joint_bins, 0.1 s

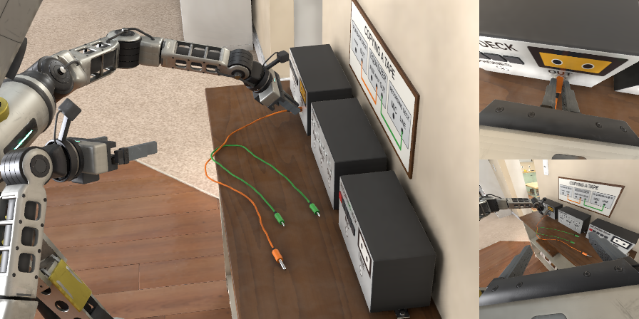R joints 57 40 -26 144 -102 68 10, 329 -22 333, 38 87 -31, 92 -33 21, 110. L joints 37 78 -45 72 -120 41 19, 503 649 49, 58 35 -73, 34 -92 -18, 12. Torso joints 355. Camera 815 -1012 1005, -23 80 -55, 97 24 -5

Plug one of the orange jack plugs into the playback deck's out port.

128 128 128 128 128 128 128 255 128 128 128 127 128 128 128 72 128
